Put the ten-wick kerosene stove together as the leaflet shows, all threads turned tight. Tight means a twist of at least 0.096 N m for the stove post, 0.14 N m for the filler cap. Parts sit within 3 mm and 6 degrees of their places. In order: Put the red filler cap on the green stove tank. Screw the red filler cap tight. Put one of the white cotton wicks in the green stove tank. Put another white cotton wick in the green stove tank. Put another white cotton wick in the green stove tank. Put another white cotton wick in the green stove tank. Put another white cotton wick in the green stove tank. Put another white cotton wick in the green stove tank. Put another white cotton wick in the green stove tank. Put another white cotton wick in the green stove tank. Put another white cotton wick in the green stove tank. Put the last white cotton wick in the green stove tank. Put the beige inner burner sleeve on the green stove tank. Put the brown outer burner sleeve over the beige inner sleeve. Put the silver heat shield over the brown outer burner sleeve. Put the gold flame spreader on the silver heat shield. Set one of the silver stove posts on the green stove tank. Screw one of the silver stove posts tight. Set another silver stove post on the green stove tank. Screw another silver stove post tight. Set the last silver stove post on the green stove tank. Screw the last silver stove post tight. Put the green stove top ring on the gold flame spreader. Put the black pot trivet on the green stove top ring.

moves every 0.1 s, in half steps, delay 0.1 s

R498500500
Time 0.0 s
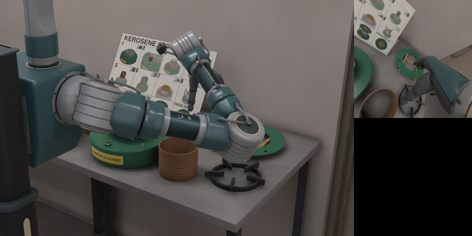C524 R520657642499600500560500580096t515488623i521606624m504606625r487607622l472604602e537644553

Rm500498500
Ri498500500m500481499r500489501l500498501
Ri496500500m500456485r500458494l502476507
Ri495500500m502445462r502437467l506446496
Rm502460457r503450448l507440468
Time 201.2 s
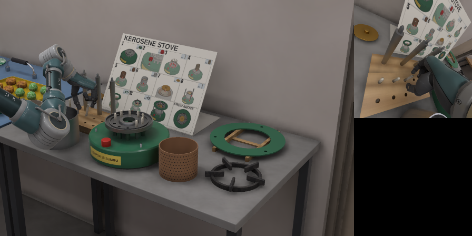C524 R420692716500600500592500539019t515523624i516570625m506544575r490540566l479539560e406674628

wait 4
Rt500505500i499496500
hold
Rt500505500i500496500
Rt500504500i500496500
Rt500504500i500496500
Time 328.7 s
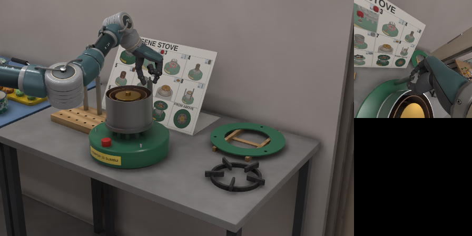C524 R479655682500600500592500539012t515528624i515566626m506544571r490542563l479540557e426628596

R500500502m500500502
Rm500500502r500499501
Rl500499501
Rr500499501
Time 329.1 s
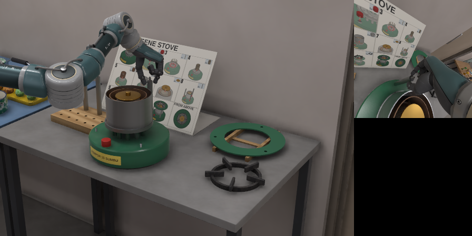C524 R479655682500600500592500539011t515528624i515565626m506543574r490541566l478539559e426628596

Rm500499501
Ri500499500r500499501
Rt500504500i500495500
hold
Rt500504500i501494500
Rt500504500i500499500
Rt500503499i501495498
Rt500507498i501491497m500500498r500500497l500500498
Rt501511496i502487495m500500497l501500497
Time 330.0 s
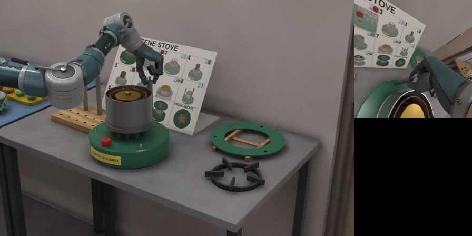C524 R479655682500600500592500539005t515532624i516561625m506543574r490540565l478539559e426628596

Ri502488496m500500497r500500497
Rt501511497i502488496m500500497r500500497l501501497
Rm500500497
Rm500500497r500500497l500500498
Rm500500497r500500497l500500498
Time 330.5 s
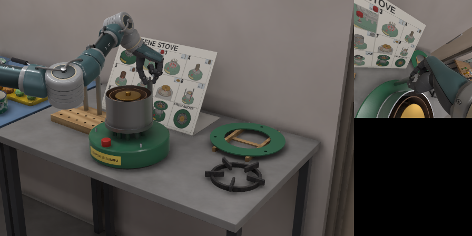C524 R479655682500600500592500539005t515532624i516560625m507544569r491540561l479540555e426628596

hold
Rm500500497r500501497l500501498
hold
Rm500500497r499501498l500501498
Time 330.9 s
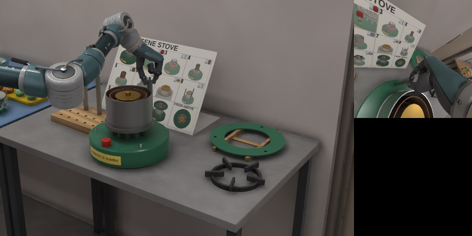C524 R479655682500600500592500539005t515532624i516560625m507544566r491541558l479540553e426628596

hold
hold
Rm500501499r500502499l500501500
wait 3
Ri502490497m500500501r500500501
Rt500499499i500501499m500500502l500500501
Rt499495500i500505500m500500503r500499502l500499502
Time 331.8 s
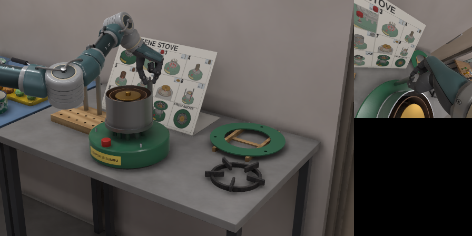C524 R479655682500600500592500539006t515532624i516561625m507545564r490543557l478542551e426628596

Rt496496500i503504500r500499502
Rt491499500i508500500m500500502r500499502l501499502
Rt488504500i511496500m500500502r500500502
Rt490506500i510494500l501500502
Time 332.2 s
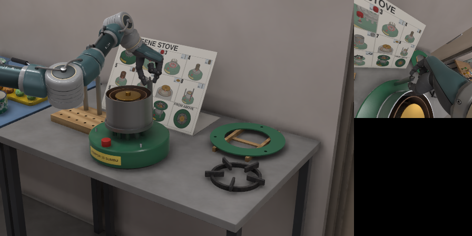C524 R479655682500600500592500539009t506529624i524563625m507545567r490542559l478541554e426628596

Rt497508500i504493499m500500502r500500501
Rt505510499i498490498r500500501l500500501
Rt510513498i494487496
Rt511508499i494491497r500500501
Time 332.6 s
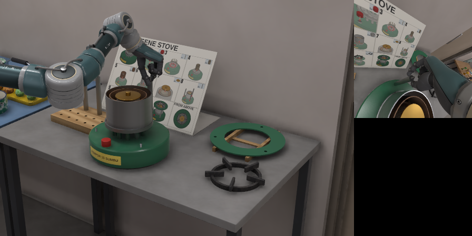C524 R479655682500600500592500539000t504537624i527554624m507545569r490542561l478541555e426628596

Rl500500501
Rt511508499m500500501
Rt511509497i496491496
Rt511510497i496491496
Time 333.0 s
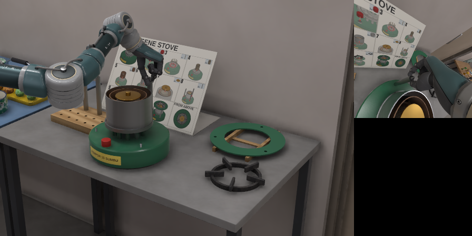C524 R479655682500600500592500539001t507535624i524557625m507545570r490542561l478541556e426628596

Rt511511496i495490496
Rt511512496
Ri497488495
Rt509514495
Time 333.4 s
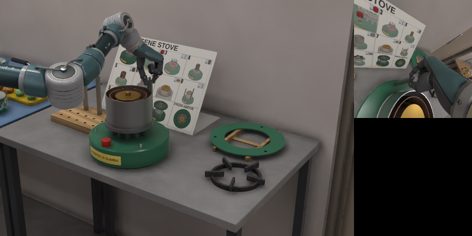C524 R479655682500600500592500539005t513532625i518559625m507545570r490542561l478541556e426628596

Rt503500500i498501500
Rt502497499i499503500
Rt501496500i499505500r500500501
Rt499497500i501503500
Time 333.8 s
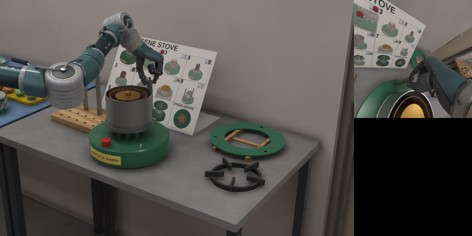C524 R479655682500600500592500539009t516530624i515563625m507545570r490542562l478541556e426628596

Rt493499500i506501500
Rt488503500i511497500
Rt487506500i512494500
Rt492507499i507493499
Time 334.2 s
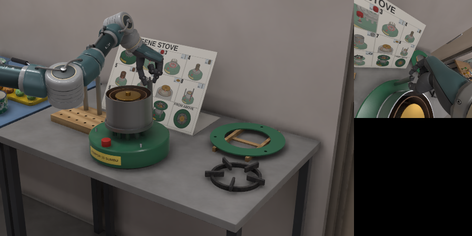C524 R479655682500600500592500539007t505531625i526561626m507545570r490542562l478541556e426628596

Rt501509499i500491498
Rt508512499i494488497
Rt510512498i493488496
Rt511507499i495492497
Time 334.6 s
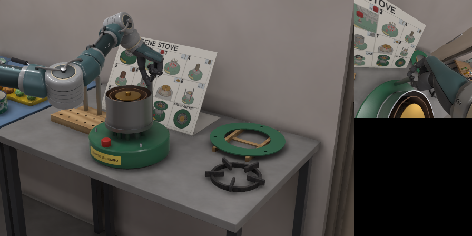C524 R479655682500600500592500539000t504537624i525555625m507545570r490542562l478541556e426628596

hold
Rt512508498i497492496
Rt511509497i496491496
Rt511510496i495490495
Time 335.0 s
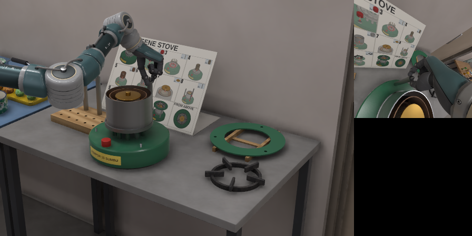C524 R479655682500600500592500539002t508535624i523557625m507545570r490542562l478541556e426628596

Rt511511496
Rt510513496i497488496
Rt509514496
Rt508514495
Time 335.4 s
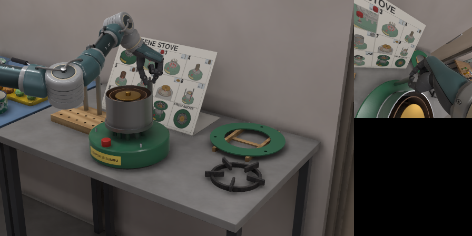C524 R479655682500600500592500539005t514532625i517560626m507545570r490542562l478541556e426628596

Rt503499500i499502500
Rt501495499i499505499
Rt499496499
Rt495497500i504502500
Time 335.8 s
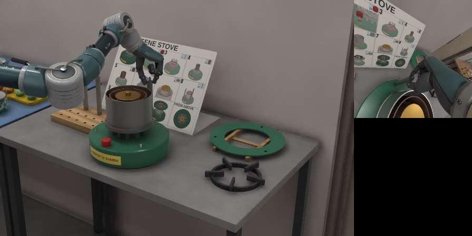C524 R479655682500600500592500539010t516529624i516564625m507545570r490542562l478541556e426628596

Rt489501500i509499500
Rt487505500i512495500
Rt490507500i509493500
Rt498508500i503492499
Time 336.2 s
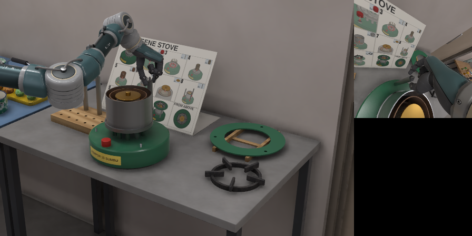C524 R479655682500600500592500539006t503532624i528560625m507545570r490542562l478541556e426628596

Rt506511499i496489498
Rt510513498i493487496
Rt511508499i495491497
Ri496492497
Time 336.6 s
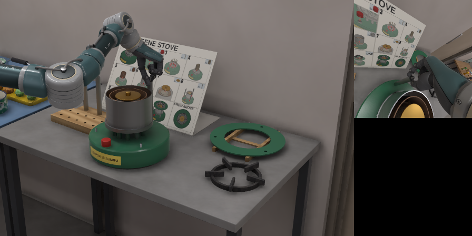C524 R479655682500600500592500539000t504537624i525555625m507545570r490542562l478541556e426628596

Rt511508498i496492496
Rt511509497i495492496
Rt511510496
Rt512511496i496490495
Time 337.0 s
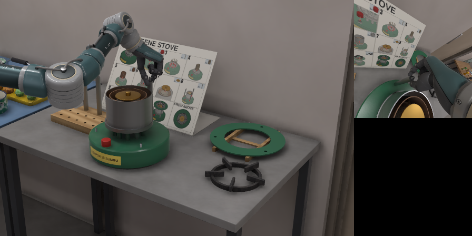C524 R479655682500600500592500539002t508534624i522558625m507545570r490542562l478541556e426628596

Ri496489495
Rt510513496
Ri499487496
Rt503500499i499501500
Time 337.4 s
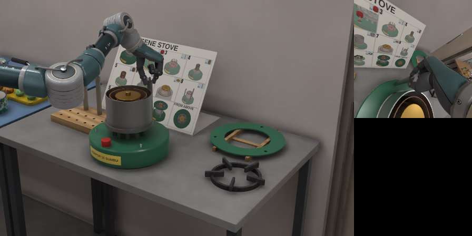C524 R480655682500600500592500539005t516532625i516560625m507545570r490542562l478541556e426628596

Rt501496499i499503500
Rt500495500i499504500
Rt497497500i502503500
Rt491500500i507501500
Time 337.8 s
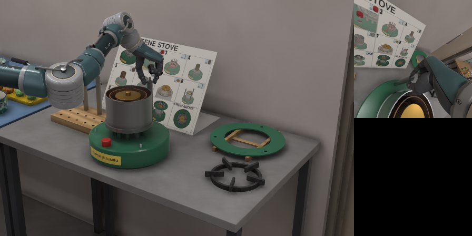C524 R479655682500600500592500539011t516528624i516564625m507545570r490542562l478541556e426628596

Rt487504500i511497500
Rt488506500i511494500
Rt495507500i506493500
Rt503510499i499490498
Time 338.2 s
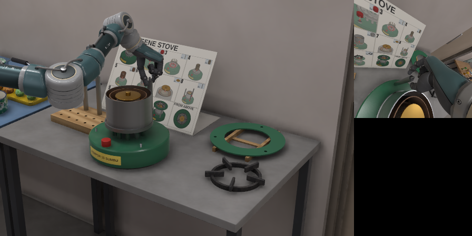C524 R479655682500600500592500539004t502533624i528559626m507545570r490542562l478541556e426628596

Rt509512498i494487496
Rt510512498i494488496
Rt510508499i495492497
Rt511507499
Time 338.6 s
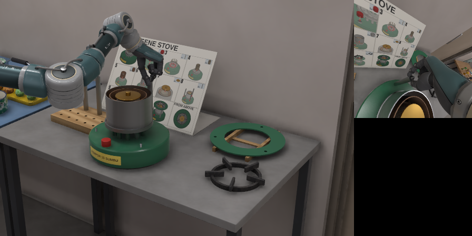C524 R479655682500600500592500539000t505537624i525555625m507545570r490542562l478541556e426628596

Rt512508498i496492496
Rt512509497i496491496
Rt511511496i495490495
Rt511511496
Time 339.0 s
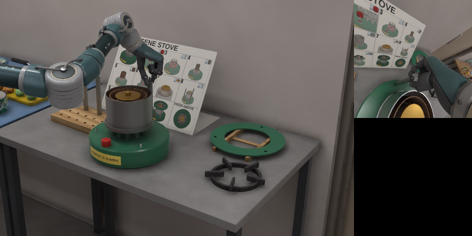C524 R479655682500600500592500539002t507534624i521558625m507545570r490542562l478541556e426628596

Rt512512496i497489495
Rt512513496i498488496
hold
Rt509497500i498504500
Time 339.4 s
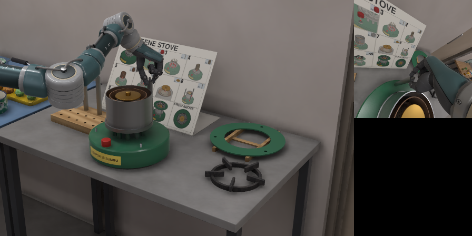C524 R479655682500600500592500540004t509533624i516559625m507545570r490542562l478541556e426628596

Rt508494500i499505500
Rt504495500
Rt495498500i504502500
Rt489502500i510498500
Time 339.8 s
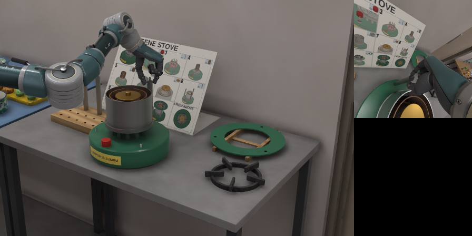C524 R479655682500600500592500539011t514528624i517564625m507545570r490542562l478541556e426628596

Rt487506500i512495500
Rt491507500i508493499
Rt499509500i501492499
Rt507511499i496489497
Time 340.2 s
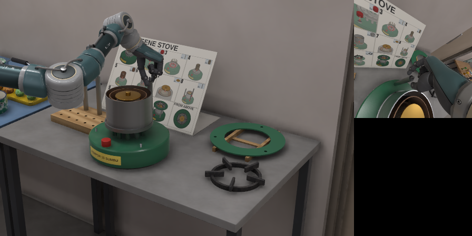C524 R479655682500600500592500539001t502535624i528557625m507545570r490542562l478541556e426628596

Rt511512498i494488496
Rt511507499i495491497
Rt511507499
Rt512508498i496491496
Ri496491496
Rt513509497i495491496
Rt514510497i495491496
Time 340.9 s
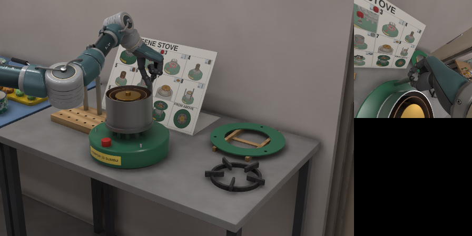C524 R479655682500600500592500540000t504536624i523556625m507545570r490542562l478541556e426628596

Rt515510497i496490496
Ri497490496
Rt515512496
Rt512510497i499492496
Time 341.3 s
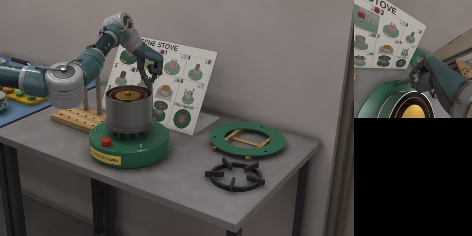C524 R479655683500600501592500540001t504534623i519557625m507545570r490542562l478541556e426628596

Rt512502500i498499499
Rt513495501i498506500
Rt510495501i498506501
Rt504496500i499504500
